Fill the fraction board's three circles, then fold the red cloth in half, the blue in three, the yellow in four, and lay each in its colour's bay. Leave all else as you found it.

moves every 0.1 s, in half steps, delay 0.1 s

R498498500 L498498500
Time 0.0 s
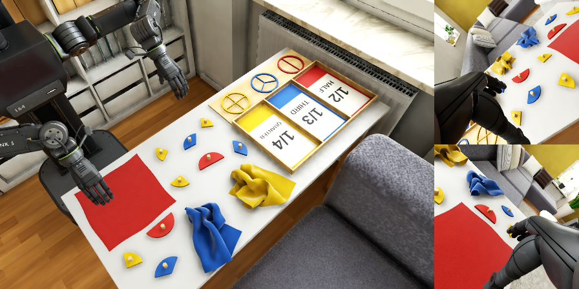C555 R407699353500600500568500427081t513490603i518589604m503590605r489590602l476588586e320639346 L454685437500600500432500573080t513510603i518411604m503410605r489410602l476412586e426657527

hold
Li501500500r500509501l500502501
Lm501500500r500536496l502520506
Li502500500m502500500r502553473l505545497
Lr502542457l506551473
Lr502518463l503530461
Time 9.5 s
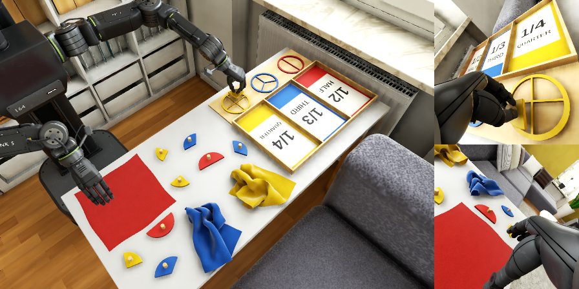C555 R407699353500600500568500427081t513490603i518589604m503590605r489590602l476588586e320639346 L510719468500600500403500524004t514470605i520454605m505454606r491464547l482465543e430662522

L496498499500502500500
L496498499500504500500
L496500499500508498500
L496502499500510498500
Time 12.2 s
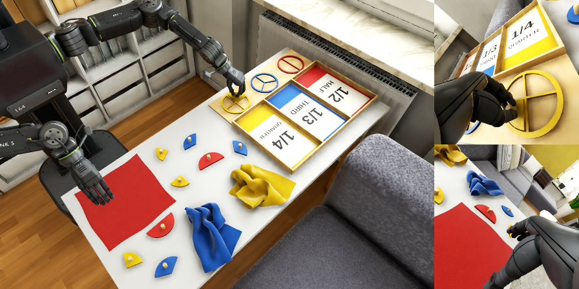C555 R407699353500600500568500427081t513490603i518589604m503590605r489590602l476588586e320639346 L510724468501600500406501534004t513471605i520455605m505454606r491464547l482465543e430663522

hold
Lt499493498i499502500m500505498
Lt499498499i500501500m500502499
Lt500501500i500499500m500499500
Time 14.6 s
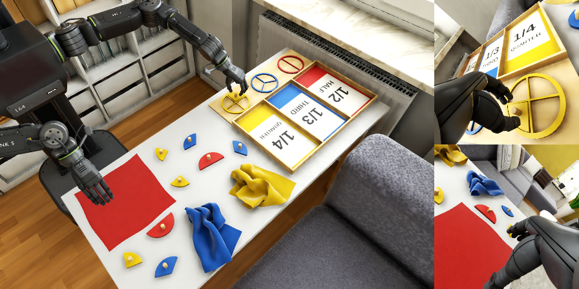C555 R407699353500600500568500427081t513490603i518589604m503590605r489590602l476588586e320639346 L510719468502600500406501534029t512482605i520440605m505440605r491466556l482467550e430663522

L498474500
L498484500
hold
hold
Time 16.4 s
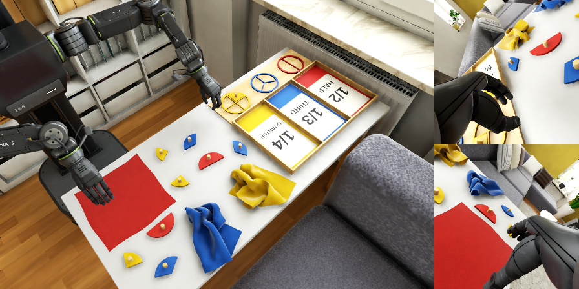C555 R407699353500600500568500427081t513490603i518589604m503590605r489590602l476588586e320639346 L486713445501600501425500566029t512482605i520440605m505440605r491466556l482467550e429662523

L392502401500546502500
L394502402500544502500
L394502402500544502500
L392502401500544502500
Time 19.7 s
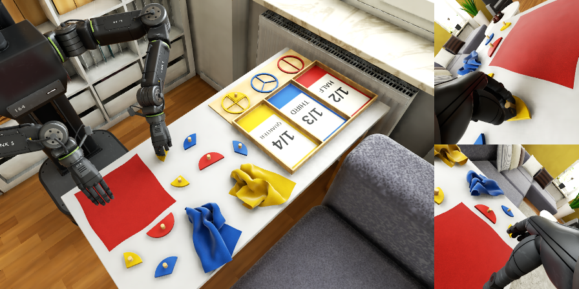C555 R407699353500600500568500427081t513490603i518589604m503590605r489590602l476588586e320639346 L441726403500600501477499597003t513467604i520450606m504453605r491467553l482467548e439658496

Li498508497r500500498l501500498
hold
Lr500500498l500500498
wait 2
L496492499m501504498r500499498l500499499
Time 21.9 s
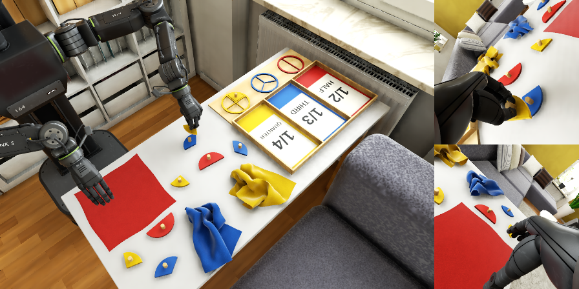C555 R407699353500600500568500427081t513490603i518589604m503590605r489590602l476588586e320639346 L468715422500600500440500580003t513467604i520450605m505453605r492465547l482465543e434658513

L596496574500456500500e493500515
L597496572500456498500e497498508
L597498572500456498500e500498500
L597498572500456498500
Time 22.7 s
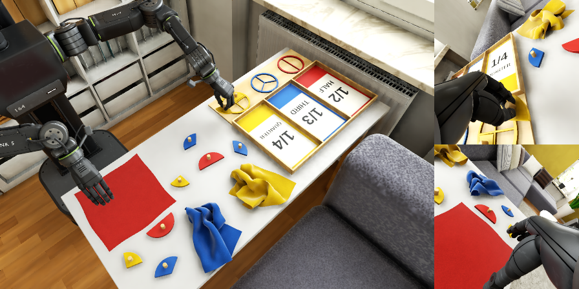C555 R407699353500600500568500427081t513490603i518589604m503590605r489590602l476588586e320639346 L500715445499600499410500544003t512468604i520451605m506453605r492464547l482465543e433659515

L546518537502482498500
L534522528
L524524523500494498500
L515520517500496498500
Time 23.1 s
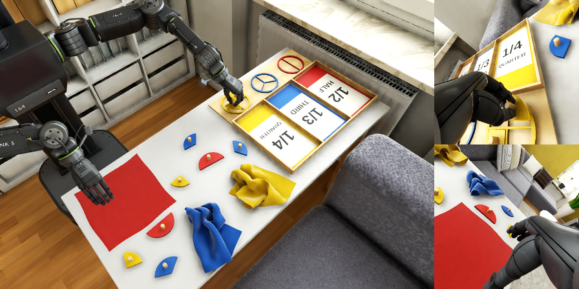C555 R407699353500600500568500427081t513490603i518589604m503590605r489590602l476588586e320639346 L507718451499600500406500535003t512468604i520451605m506453605r492464547l482465543e434660513

L510514512
L505508507
L501504504500498500500t502490497i498508497
hold
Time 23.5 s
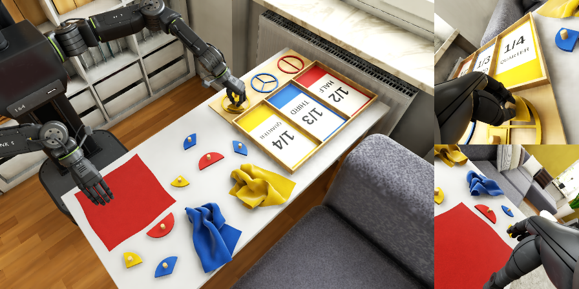C555 R407699353500600500568500427081t513490603i518589604m503590605r489590602l476588586e320639346 L509721453500600500406500533003t511468604i520451605m506452605r492464547l482465543e434661513

hold
hold
L498498500500498498500
L496498499503498496500
L494500501503496492500
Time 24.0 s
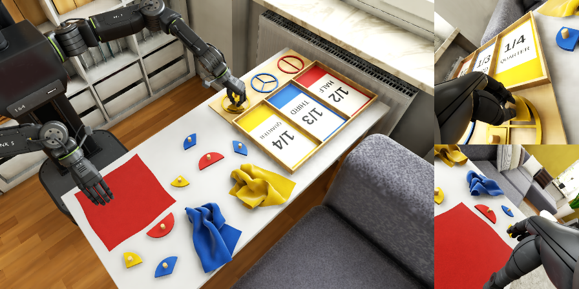C555 R407699353500600500568500427081t513490603i518589604m503590605r489590602l476588586e320639346 L510721453500600500405500533004t512468604i520451605m506453605r492464547l482465543e434661513

L492502501506492489500
L491502503506490487500
L492502501507490485500
L494502501506492487500
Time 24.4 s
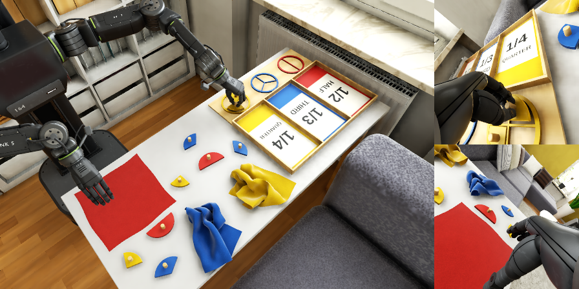C555 R407699353500600500568500427081t513490603i518589604m503590605r489590602l476588586e320639346 L509721453503600502405503530004t512468604i520451605m506453605r492464547l482465543e434661513

L494502501506494491500
L496500501503496494500
hold
hold
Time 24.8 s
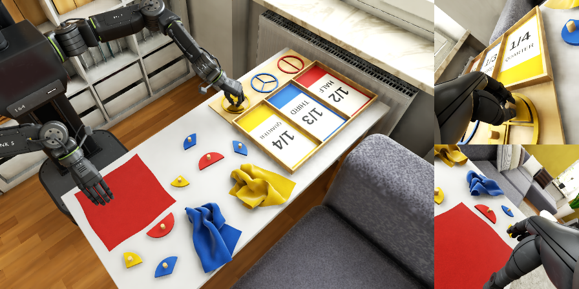C555 R407699353500600500568500427081t513490603i518589604m503590605r489590602l476588586e320639346 L509722453510599505404508526004t512468604i520451605m506453605r492464547l482465543e434661514

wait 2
L498498500
L498500500500502500500
L498502500
L498504500500504500500
L498506500
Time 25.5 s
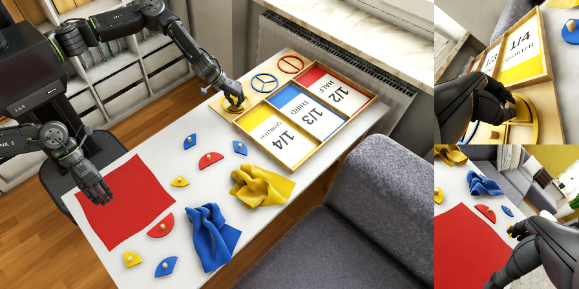C555 R407699353500600500568500427081t513490603i518589604m503590605r489590602l476588586e320639346 L509722453510599506404508526004t512468604i520451605m506453605r492464547l482465543e434661514

L496508499
L496506501
L496506501
hold
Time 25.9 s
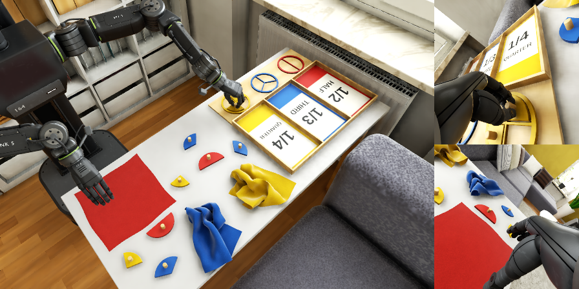C555 R407699353500600500568500427081t513490603i518589604m503590605r489590602l476588586e320639346 L509724453510599505404508527004t512468604i520451605m506453605r492464547l482465543e434662513

hold
L498498500
hold
hold
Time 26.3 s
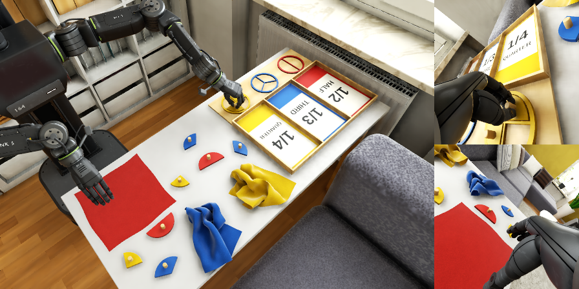C555 R407699353500600500568500427081t513490603i518589604m503590605r489590602l476588586e320639346 L509724454510599505404508528003t512468604i520451605m506453605r492464547l482465543e434662513

Lt501495499i499505499m500502500
Lt501500500i500500501m500501500
Lt500501500i500499500m500499500
Lt500501499i500499499m500498499
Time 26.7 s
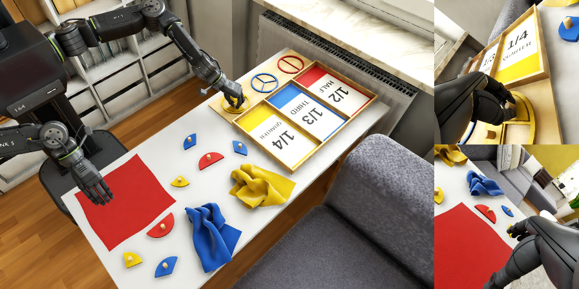C555 R407699353500600500568500427081t513490603i518589604m503590605r489590602l476588586e320639346 L509724453510599505404508528005t512469605i520450606m506452605r492464547l482465543e434662513

Lt500502499i500498499m500497499
Lt500503500i500497500m500497500
Lt500510501i500492500m500492501r500500502l500501503
Lt500510501m500491501r500501503
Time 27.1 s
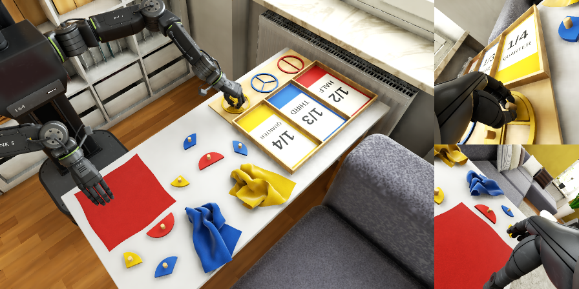C555 R407699353500600500568500427081t513490603i518589604m503590605r489590602l476588586e320639346 L509724453510599505404508528010t512471604i520447605m506449605r492464547l482465543e434662513

Lr500502506l500502505
Lt501506500r500500504l500500503
Lt501502500r500500502l500500502
Lr500500502l500500501
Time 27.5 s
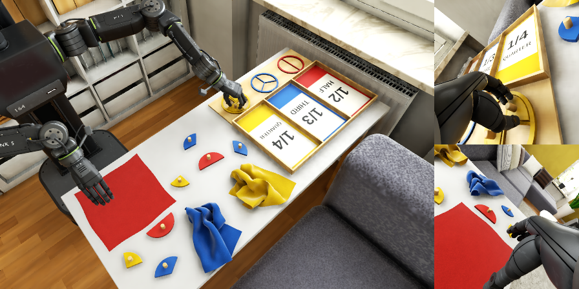C555 R407699353500600500568500427081t513490603i518589604m503590605r489590602l476588586e320639346 L509724453510599505404508528027t512480605i520441605m506441606r492466551l482467547e434662513

hold
Lr500501503l501501502
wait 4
L498494500
L498486500
L498472500e498488500
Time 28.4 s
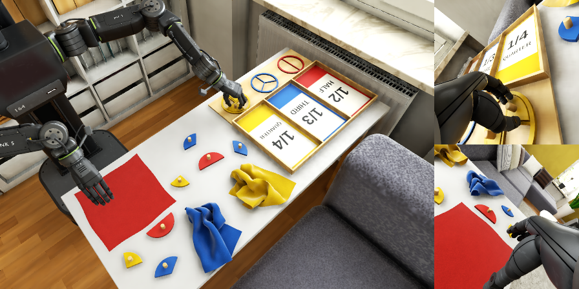C555 R407699353500600500568500427081t513490603i518589604m503590605r489590602l476588586e320639346 L509724453510599505404508528028t513481605i520440605m506440606r492467556l482467550e434662513

L498458502
L498452502
L498456502
L496466499
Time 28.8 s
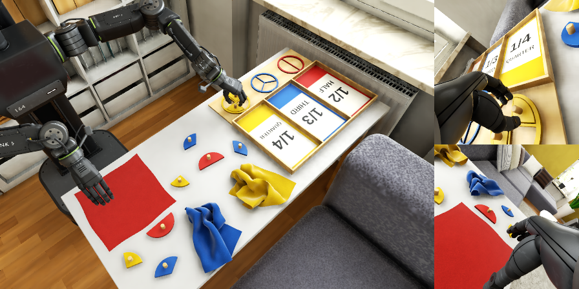C555 R407699353500600500568500427081t513490603i518589604m503590605r489590602l476588586e320639346 L509720454510599505404508528028t513481605i520440605m506440606r492467556l482467550e434660514

hold
hold
hold
hold
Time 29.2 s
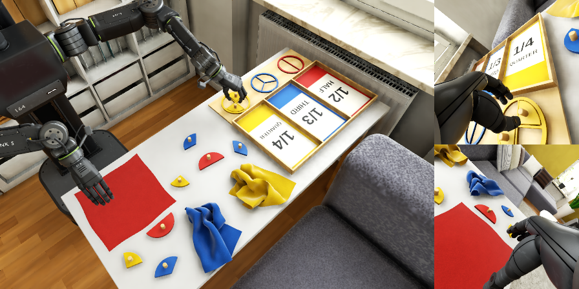C555 R407699353500600500568500427081t513490603i518589604m503590605r489590602l476588586e320639346 L509716453510599505404508528028t513481605i520440605m506440606r492467556l482467550e433660515

hold
L493496495500504502500
L486492485497508504500
L475486471494518509500
L463482455493526515500
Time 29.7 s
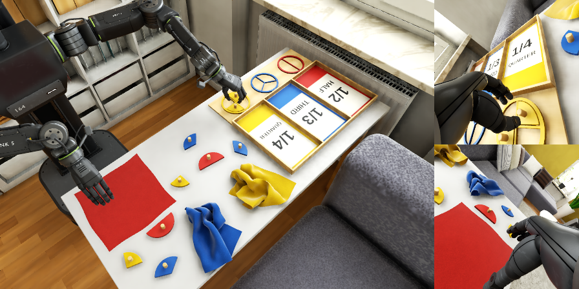C555 R407699353500600500568500427081t513490603i518589604m503590605r489590602l476588586e320639346 L508716453510599505405508529028t513481605i520440605m506440606r492467556l482467550e433659515

L454482437493534515500
L447484421496538513500
L440490406496542509500
L435494397499544506500e516482456
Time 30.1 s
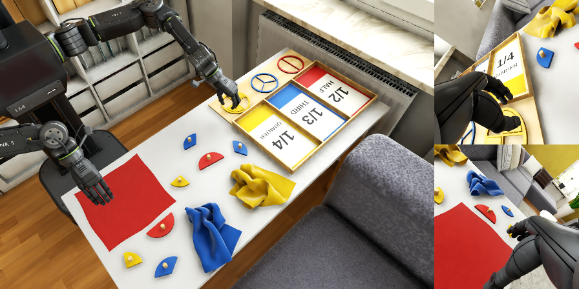C555 R407699353500600500568500427081t513490603i518589604m503590605r489590602l476588586e320639346 L501713443502600501411502545028t513481605i520440605m506440606r492467556l482467550e434659514

L433498388499546504500
L433498388500546502500
L433498386500548500500
L433500386498548500500
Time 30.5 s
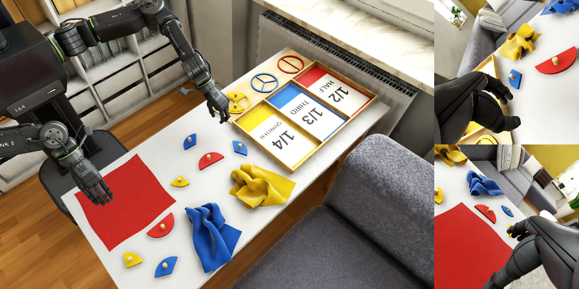C555 R407699353500600500568500427081t513490603i518589604m503590605r489590602l476588586e320639346 L491713426500600501424500565028t513481605i520440605m506440606r492467556l482467550e436656507

L433500384498548500500
L433500384498548500500
L431500384500546500500e513494415
L431498384500546500500e510494412
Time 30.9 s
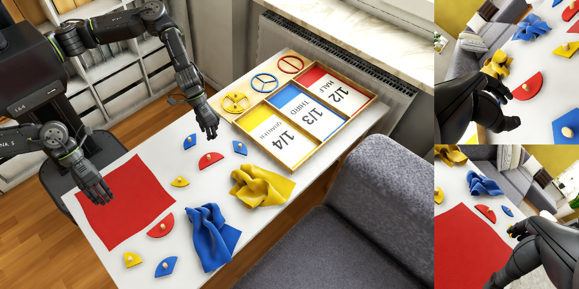C555 R407699353500600500568500427081t513490603i518589604m503590605r489590602l476588586e320639346 L482713409501600500443500582028t513481605i520440605m506440606r492467556l482467550e439656497

L431500386500546500500e506496412
L433500386500548500500
L433502388498546500500
L434502391498544502500
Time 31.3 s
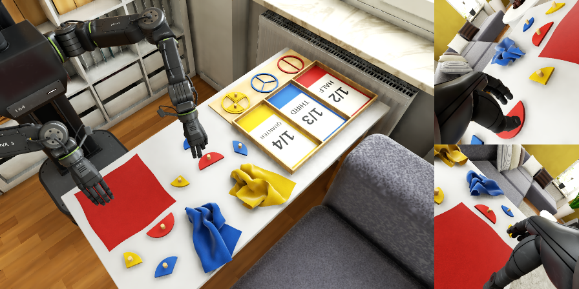C555 R407699353500600500568500427081t513490603i518589604m503590605r489590602l476588586e320639346 L472714391501600501465499594028t513481605i520440605m506440606r492467556l482467550e440655484

L440514404498536500500
L449526422500528500500
L459540446500518500500
L470548464
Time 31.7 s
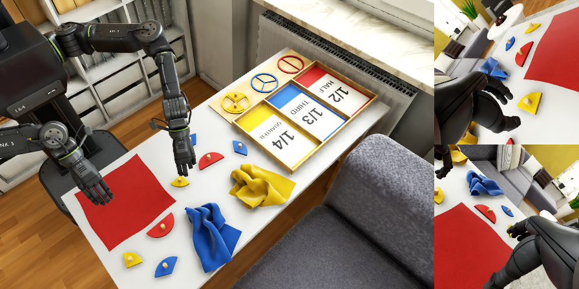C555 R407699353500600500568500427081t513490603i518589604m503590605r489590602l476588586e320639346 L464715378500600501482499598028t513481605i520440605m506440606r492467556l482467550e439658471

L481550480e495520473
L490546490
L492536497
L496524499
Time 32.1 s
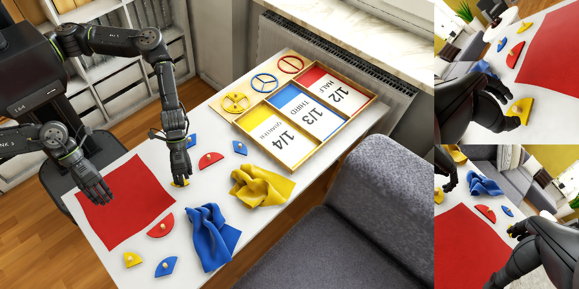C555 R407699353500600500568500427081t513490603i518589604m503590605r489590602l476588586e320639346 L460724373500600501486499599028t513481605i520440605m506440606r492467556l482467550e439661466

L496514501
hold
hold
hold
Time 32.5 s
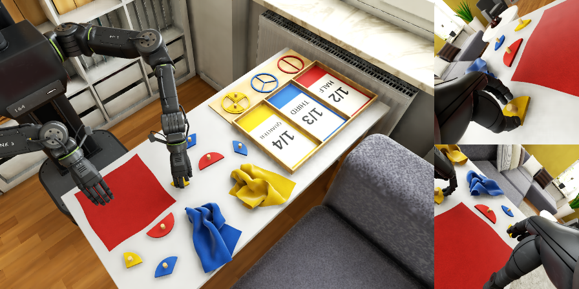C555 R407699353500600500568500427081t513490603i518589604m503590605r489590602l476588586e320639346 L460726373500600500486500599028t513481605i520440605m506440606r492467556l482467550e438663465

hold
L496498501t500494500i500505500m500506500
L494498501
Lt500494500i500506500m500506500
Lt500494500i500506500m500506500
Lt500495500i500506500m500506500
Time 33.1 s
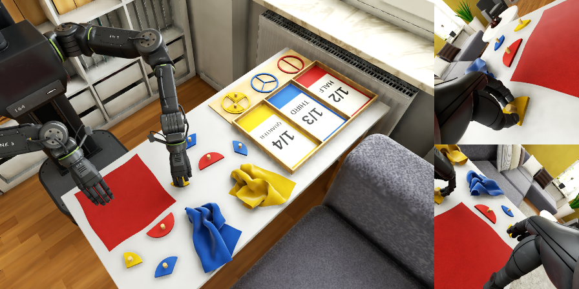C555 R407699353500600500568500427081t513490603i518589604m503590605r489590602l476588586e320639346 L460726373500600500486500599017t513476605i520445605m506446606r492467556l482467550e438662466

Lt500494500i500506500m500506500
Lt500494500i500506500m500506500
Lt500499499i500506499m500501499
Lt500496498i499504499m499503498
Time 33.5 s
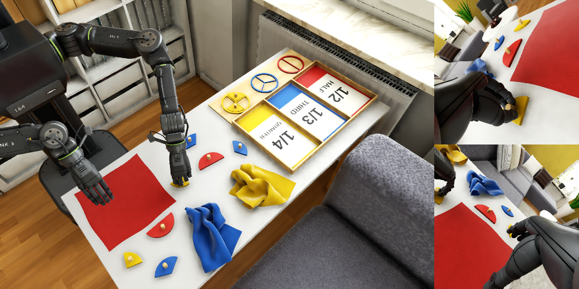C555 R407699353500600500568500427081t513490603i518589604m503590605r489590602l476588586e320639346 L460726373500600500486500599006t513471605i521452606m506452607r492467556l482467550e438662466

Lt500490497m499505498r500500499l500500499
Lt501487497m499506498r500500497l500500498
Lt501488497i499503499
Li499504498m500506497r500500497l501500498
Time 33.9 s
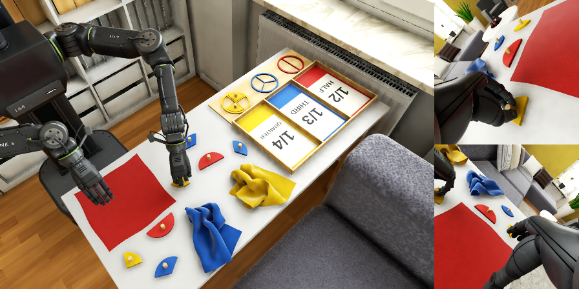C555 R407699353500600500568500427081t513490603i518589604m503590605r489590602l476588586e320639346 L460726373500600500486500599004t513470605i520454606m505453606r492466554l482467549e439662466

Ll501499498
Lt500490497r500500498
Lr500500498l500500498
hold
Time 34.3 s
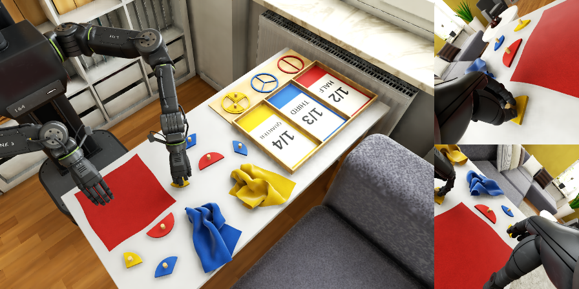C555 R407699353500600500568500427081t513490603i518589604m503590605r489590602l476588586e320639346 L460726373500600500486500599004t513469605i520453605m505453606r492466551l483466546e438662466

Lr500500498l500500498
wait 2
L498492502r499499499l500499499
L498484502
L498470502
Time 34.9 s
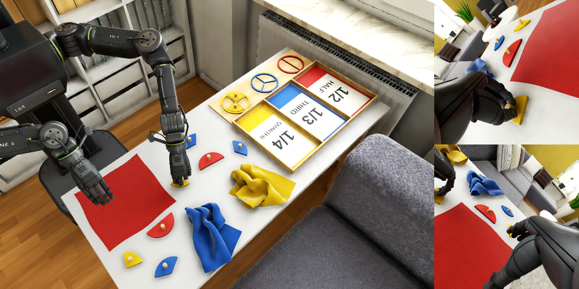C555 R407699353500600500568500427081t513490603i518589604m503590605r489590602l476588586e320639346 L460726373500600500486500599004t513469605i520453605m505453606r492466548l482466544e438662466

L498458502
L498446502r500499499l500499500
L498442502
L504444511500494500500
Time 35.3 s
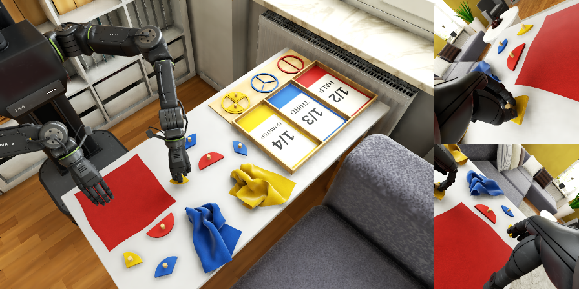C555 R407699353500600500568500427081t513490603i518589604m503590605r489590602l476588586e320639346 L460720373500600500486500599004t513469605i520453605m505453606r491465548l482465543e439660467

L512452524500488500500
L526466545500478500500
L539480566500468500500e505476554
L549488580500460500500e505480562
